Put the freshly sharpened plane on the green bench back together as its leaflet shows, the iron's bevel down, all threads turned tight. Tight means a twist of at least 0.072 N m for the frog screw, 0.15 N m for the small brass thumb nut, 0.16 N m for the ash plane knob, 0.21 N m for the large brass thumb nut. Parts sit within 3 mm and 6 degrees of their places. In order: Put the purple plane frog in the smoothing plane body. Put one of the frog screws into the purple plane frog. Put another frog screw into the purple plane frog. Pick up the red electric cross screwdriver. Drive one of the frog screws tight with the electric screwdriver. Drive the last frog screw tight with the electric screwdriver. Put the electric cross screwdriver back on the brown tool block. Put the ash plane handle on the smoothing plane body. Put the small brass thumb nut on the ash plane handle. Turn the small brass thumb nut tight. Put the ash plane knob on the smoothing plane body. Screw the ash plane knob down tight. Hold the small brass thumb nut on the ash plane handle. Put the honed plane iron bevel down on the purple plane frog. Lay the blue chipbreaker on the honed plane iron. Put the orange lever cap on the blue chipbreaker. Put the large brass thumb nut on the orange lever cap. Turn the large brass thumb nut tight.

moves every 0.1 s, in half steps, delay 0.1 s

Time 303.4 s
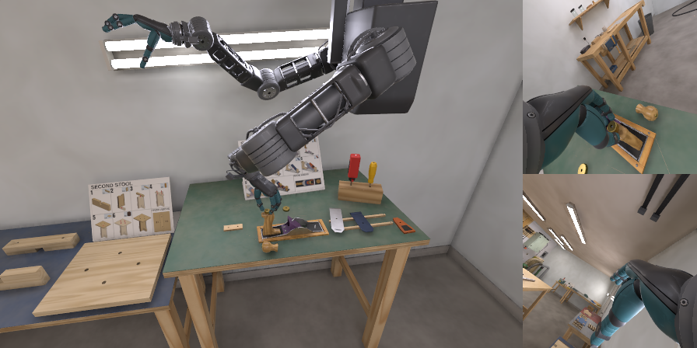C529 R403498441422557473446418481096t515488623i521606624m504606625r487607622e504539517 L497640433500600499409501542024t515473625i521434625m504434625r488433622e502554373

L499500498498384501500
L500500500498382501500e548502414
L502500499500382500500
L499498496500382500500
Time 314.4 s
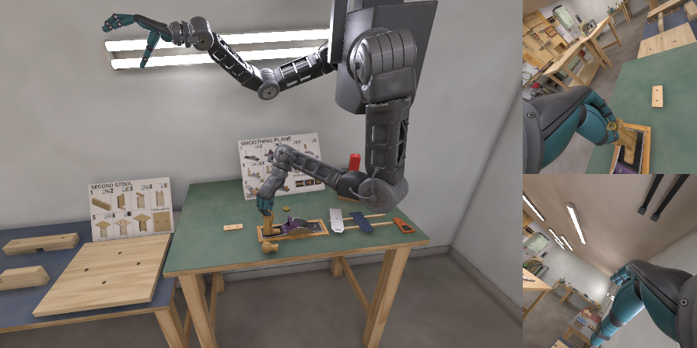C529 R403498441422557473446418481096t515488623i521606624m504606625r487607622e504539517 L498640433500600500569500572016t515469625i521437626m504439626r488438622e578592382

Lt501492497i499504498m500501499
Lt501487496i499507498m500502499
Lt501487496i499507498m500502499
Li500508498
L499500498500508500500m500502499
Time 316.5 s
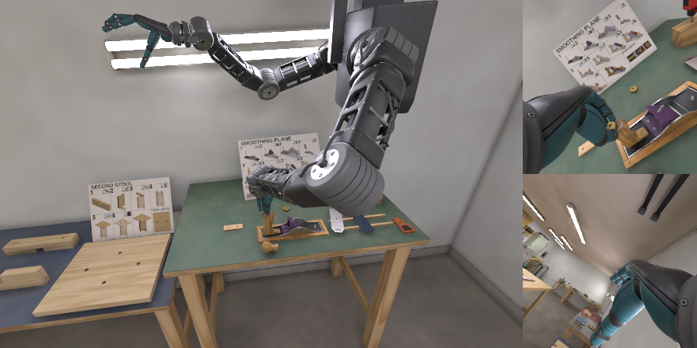C529 R403497441422557473446418481096t515488623i521606624m504606625r487607622e504539517 L497641432500600499497499400014t515466624i521437626m504439625r488443622e531554335

L497496502503604498500
L497496502504612499500
L498496504503618500500e430510583
L498496504502620499500
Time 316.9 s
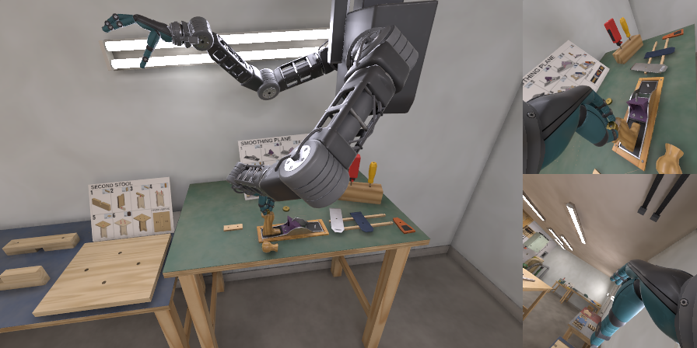C529 R403498441422557473446418481096t515488623i521606624m504606625r487607622e504539517 L497641432500600500433500426014t515467624i521437626m504439625r488443622e520556346

L499496506500620500500
L501498504502618499500e445496589
L501498504502618499500e447484585
L501498504500616500500
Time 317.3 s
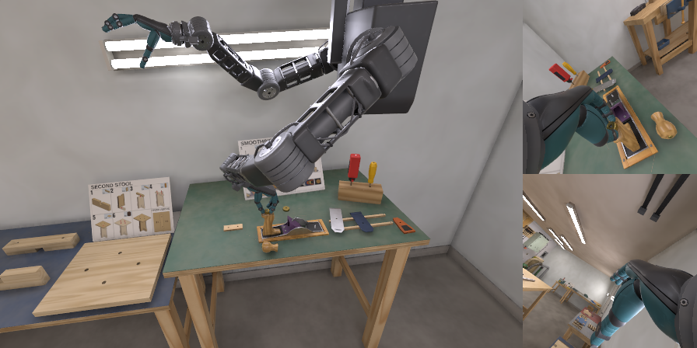C529 R403497441422557473446418481096t515488623i521606624m504606625r487607622e504539517 L497641432500600501400500498014t515467624i521438626m504439625r488443622e508557363

L502498503500584500500e468484554
hold
L500498500
hold
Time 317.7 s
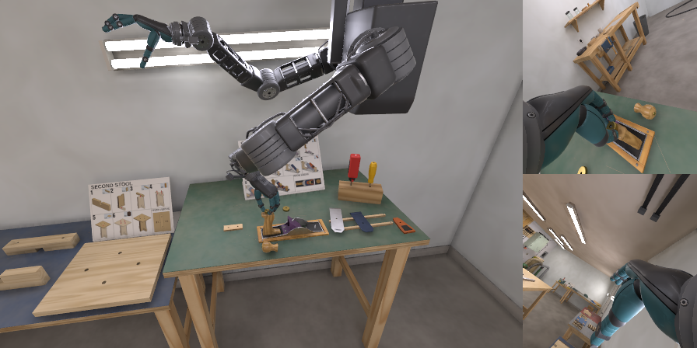C529 R403498441422557473446418481096t515488623i521606624m504606625r487607622e504539517 L497641433500600500415500552014t515467624i521438626m504440625r488443622e502553373

hold
L501498502500502500500
Lt500490498i499507498m500502500
Lt500496499i500503499m500501500
Lt500501500i500499500m500499500r500499500
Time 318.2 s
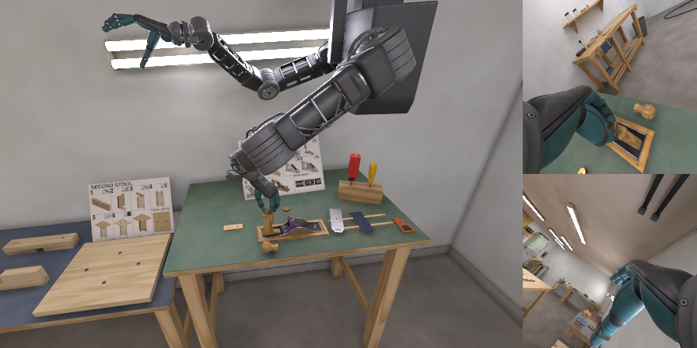C529 R403497441422557473446418481096t515488623i521606624m504606625r487607622e504539517 L497641433500600500415500553014t515468624i521438626m504439625r488443622e502554374

L500498500t500503500i500497500m500497500r500497500
Lt500504500i500496500m500495500r500495500
hold
Lr500492500
hold
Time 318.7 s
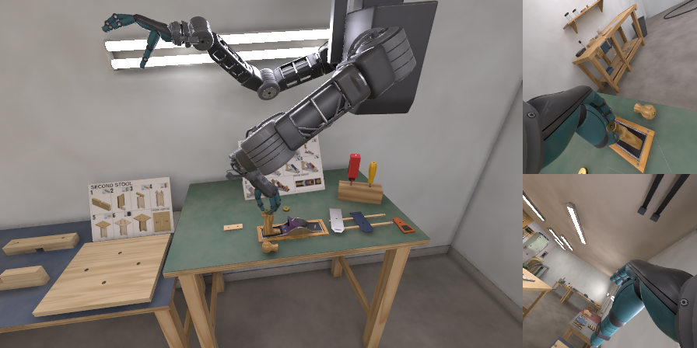C529 R403498441422557473446418481096t515488623i521606624m504606625r487607622e504539517 L497640433500600500415500553023t515472625i521434626m504435626r488439622e502553373

L500500500500496500500
L500500500498462501500
L500500500497420500500
L499500496497392500500
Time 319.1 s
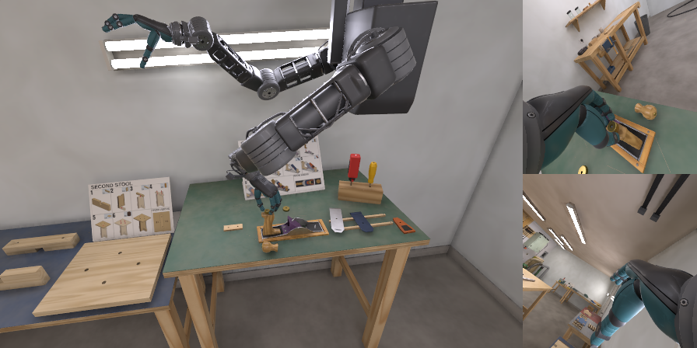C529 R403498441422557473446418481096t515488623i521606624m504606625r487607622e504539517 L497640433500600500411500545024t515472625i521433626m504434626r488433622e502554372

L498500497498384501500e543506420
L499498498498382501500
L499498498500382500500
L502500499500382500500e561492411
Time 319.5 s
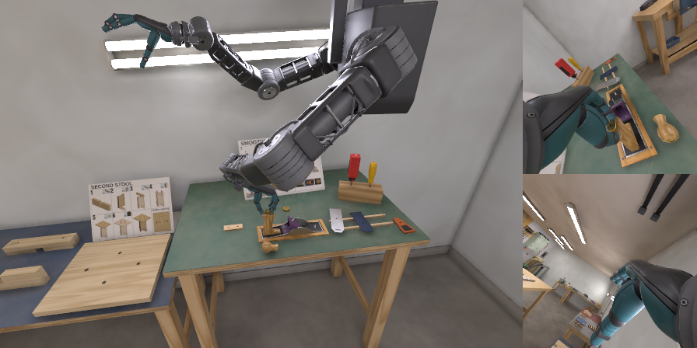C529 R403497441422557473446418481096t515488623i521606624m504606625r487607622e504539517 L497640433500600499405499470024t515472625i521433626m504434626r488433622e511556358

L500500497498382501500
L502498499500390500500
L503498498500398500500
L503500500500406500500e561498454
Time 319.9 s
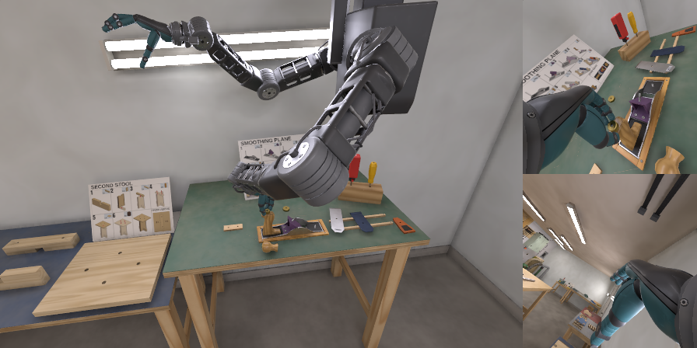C529 R403497441422557473446418481096t515488623i521606624m504606625r487607622e504539517 L497641432500600499456499410024t515472625i521433626m504434626r488433622e523554341

L501500502498414501500e566512465
L504500502500420503500i500501500
L504500502500422503500
L504500502500422503500
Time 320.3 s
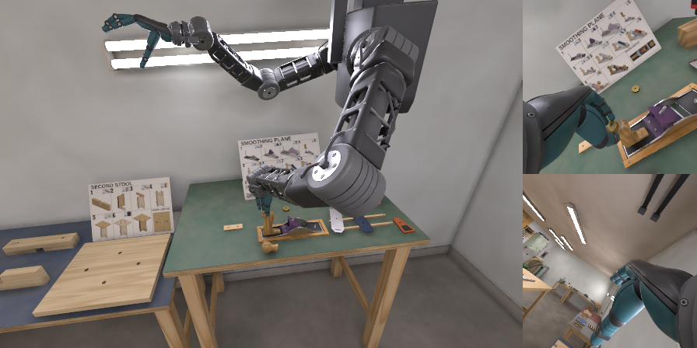C529 R403498441423557473446418481096t515488623i521606624m504606625r487607622e504539517 L497641432501600499516499401024t515472625i521433626m504434626r488433622e535555334

L502500503498422501500
L502500503498414501500
L500500503498400501500
L500502503497388502500
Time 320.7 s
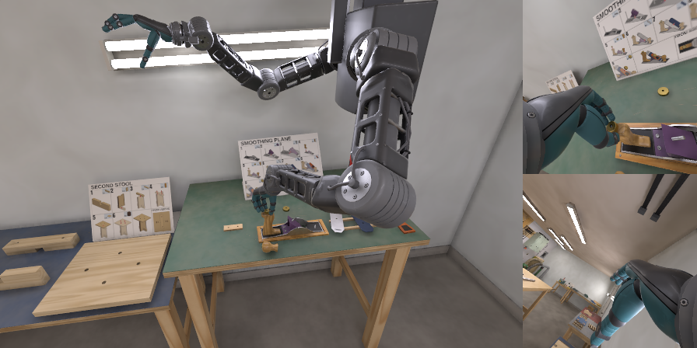C529 R403497441423557473446418481096t515488623i521606624m504606625r487607622e504539517 L498640432501600500566499425024t515473625i521434626m504434626r488433622e549563334

L500502503497382502500
L498500504497380502500
L500500503497382502500
L500500503496382501500
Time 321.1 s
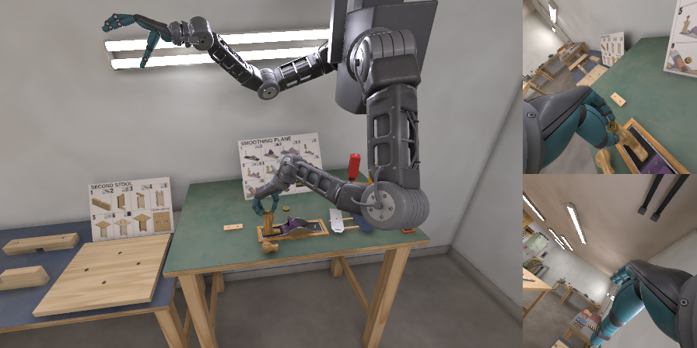C529 R403498441423557473446418481096t515488623i521606624m504606625r487607622e504539517 L498641432501600501600499495024t515473625i521434626m504434626r488433622e567580350

L498502501496382501500e535556649
L500500503496402501500
L501500504497446500500
L503500500497482500500
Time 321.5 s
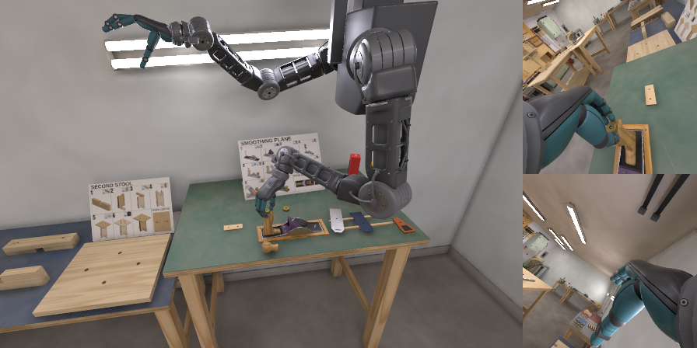C529 R403498441423557473446418481096t515488623i521606624m504606625r487607622e504539517 L497640433500600501575500566024t515473625i521434626m504434626r488433622e576592377

hold
hold
L500500503
hold
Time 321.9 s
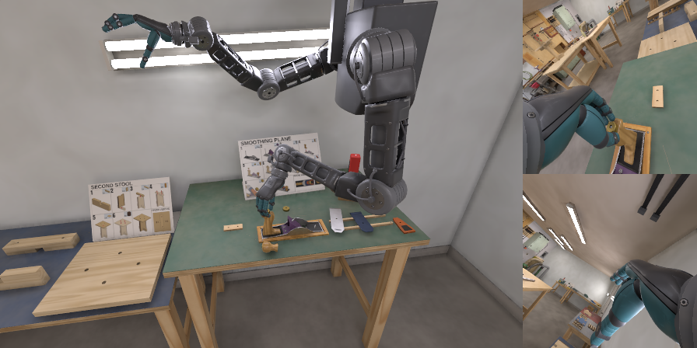C529 R403498441422557473446418481096t515488623i521606624m504606625r487607622e504539517 L498640433500600500569500572024t515473625i521434626m504434626r488433622e576592381

Lt500494500i500506500m500506500r500506500
hold
Lt500494500i500507500m500506500r500506500
Lt500497499i499503499m500501499r500507500
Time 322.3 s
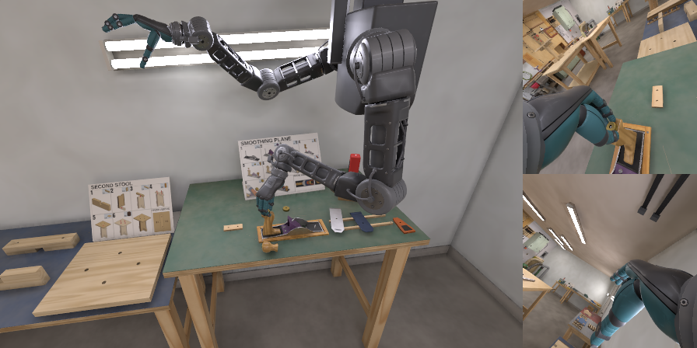C529 R403498441422557473446418481096t515488623i521606624m504606625r487607622e504539517 L498640433500600500569500572016t515469625i521438626m504439626r488438622e576592381

Lt500493497i499504498m500502498
Lt501488496i499506497m500503498
Lt501487496i500507497
Lt501489497
L500498500500520500500
